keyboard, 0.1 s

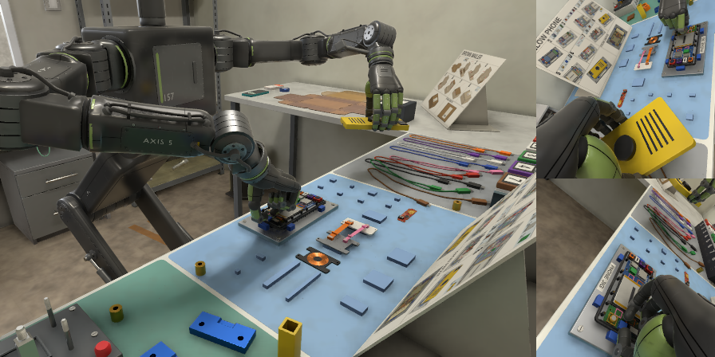R 7 366 637, 0 100 1, 69 -1 72, 3, tips 17 34 106, 18 59 108, 7 45 63, -10 43 56, -22 42 51. L 267 243 926, -3 100 0, -1 0 100, 67, tips 16 -7 124, 21 -90 125, 4 -90 125, -12 -90 122, -27 -85 109. Base. Camera 388, 0 40 92, 100 -1 0

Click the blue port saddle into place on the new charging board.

R> r5 middle 0 -1 4 ring 0 0 2 little 0 -2 4 L> x15
